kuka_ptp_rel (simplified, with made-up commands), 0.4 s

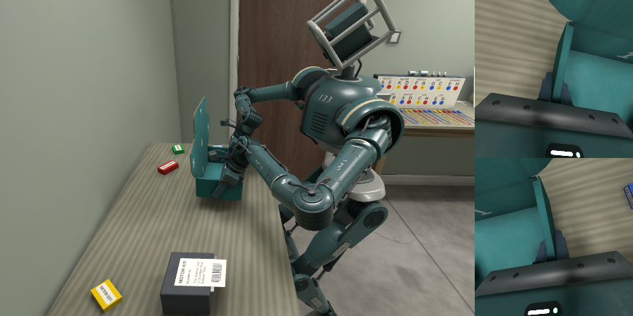R joints 71 36 -87 126 44 -99 99, 418 -118 67, 48 -12 -87, -22 -97 1, 9. L joints 68 40 -80 117 47 -80 63, 474 105 65, 47 -11 -87, -24 -97 -1, 10. Torso joints 349. Base. Camera 538 873 635, -15 -86 -49, -99 16 2

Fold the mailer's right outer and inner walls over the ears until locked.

R: PTP_REL {A1 0.19, A2 -0.42, A3 -0.02, A4 0.83, A5 -0.10, A6 -1.04, A7 0.78}
R: GRIP(8.3)
L: PTP_REL {A1 -0.02, A2 0.72, A3 0.13, A4 1.30, A5 -0.24, A6 -0.19, A7 0.49}
L: GRIP(8.3)
SET_base({forward 51.2, left -13.2, turn_left -3.80})
